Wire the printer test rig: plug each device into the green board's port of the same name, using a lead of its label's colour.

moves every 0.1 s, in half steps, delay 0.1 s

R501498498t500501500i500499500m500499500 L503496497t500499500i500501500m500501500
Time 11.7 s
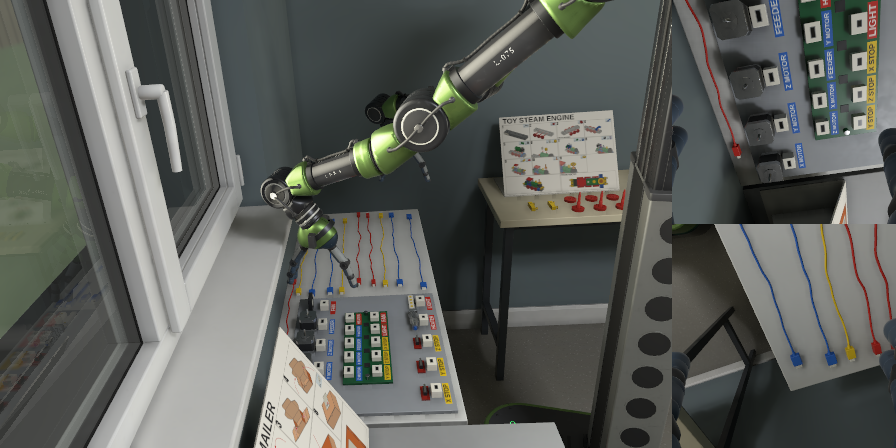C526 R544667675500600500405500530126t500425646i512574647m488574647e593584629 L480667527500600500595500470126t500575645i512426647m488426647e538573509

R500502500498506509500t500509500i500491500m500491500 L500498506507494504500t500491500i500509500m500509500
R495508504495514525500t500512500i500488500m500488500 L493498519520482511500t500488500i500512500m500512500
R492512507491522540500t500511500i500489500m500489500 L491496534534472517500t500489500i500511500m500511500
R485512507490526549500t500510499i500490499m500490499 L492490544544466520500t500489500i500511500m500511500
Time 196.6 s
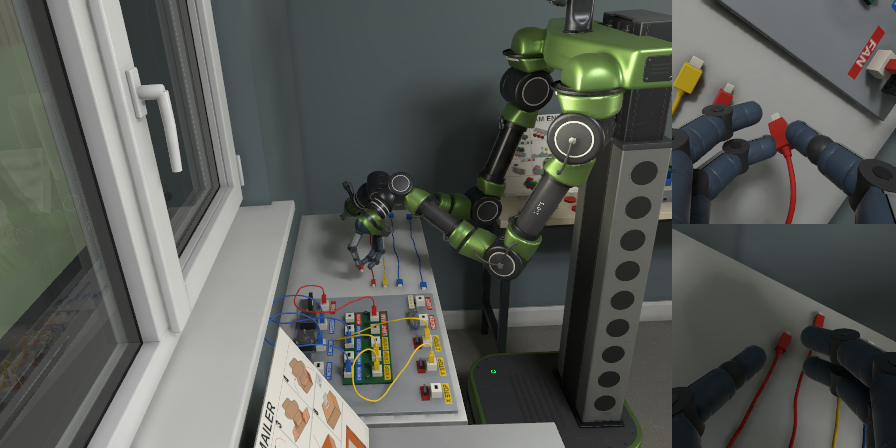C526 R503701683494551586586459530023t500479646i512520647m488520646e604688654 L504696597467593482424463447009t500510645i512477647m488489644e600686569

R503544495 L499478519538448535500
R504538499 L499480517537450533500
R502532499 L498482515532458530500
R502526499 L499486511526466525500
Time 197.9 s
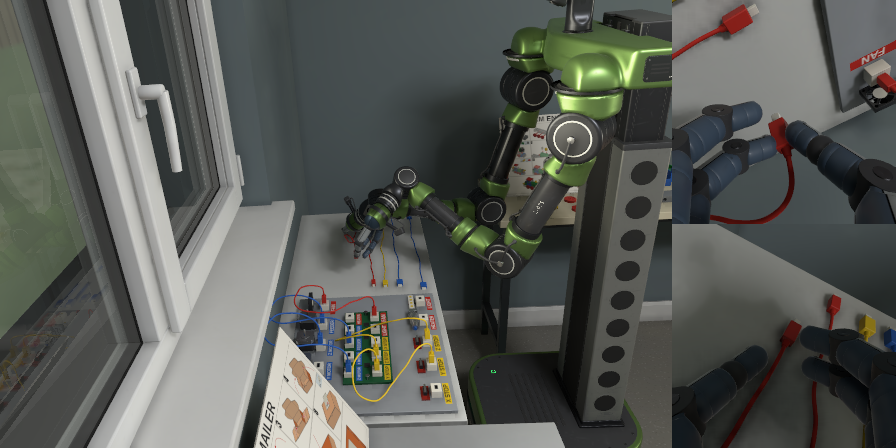C526 R503710686495550587587459528018t500482645i512518646m488518646e606688655 L503692601450586492455466417009t500510645i512477647m488489644e601685571

R504518549498512501500t500498501i500500501m500500501
R505522536t500498501
R504520520500504500500i500502501m500502501
R503516510i500501500
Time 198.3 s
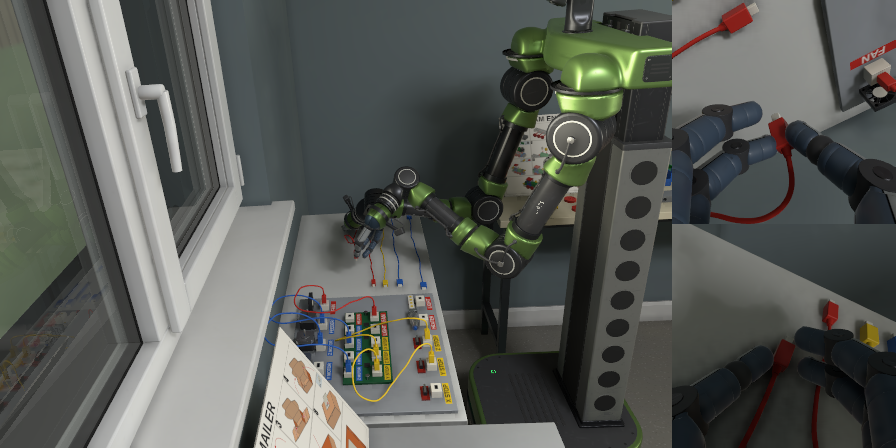C526 R504713694501550586588459523017t500482645i512517647m488517647e605688657 L503692601450586492456466417009t500510645i512477647m488489644e601686571

hold
R502506501
R502506501
hold
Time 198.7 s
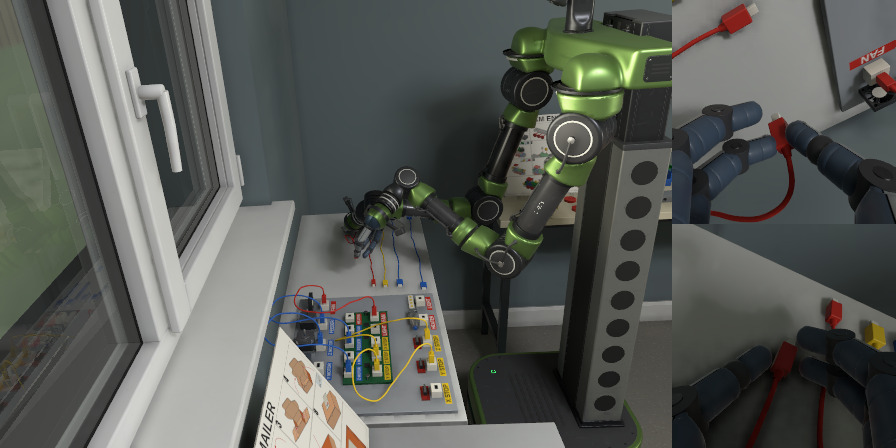C526 R503714694500550587588459523016t500484645i512517647m488517647e605688657 L503692601450586492456466417009t500510645i512477647m488489644e601686571

Rt500497501
Rt500496501
Rt500499501i500506500m500481493
Rt500509500m500480491
Rt500519495m500480491
Rm500481489
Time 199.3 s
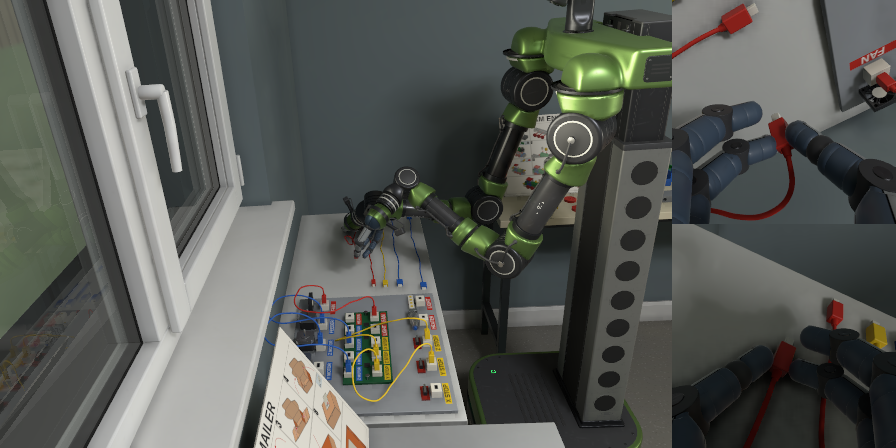C526 R503715694500550587588459523011t500487646i512522647m488508643e605688657 L503692601450586492456466417009t500510645i512477647m488489644e601686571

Rt500516494m500481489
Rt500513495m500478488
hold
Rm500479488
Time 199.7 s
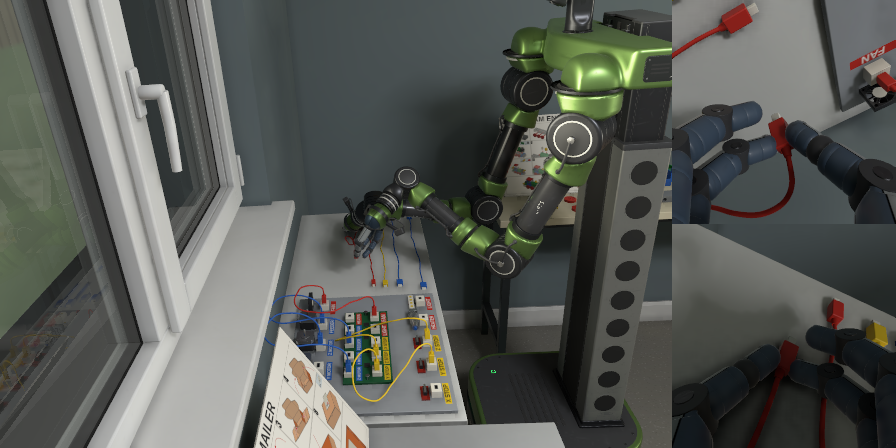C526 R504715695501550587588459523010t500489645i512523647m488509644e605688657 L503692601450586492456466417009t500510645i512477647m488489644e601686571

hold
hold
Rt500510497m500480489
Rt500521489
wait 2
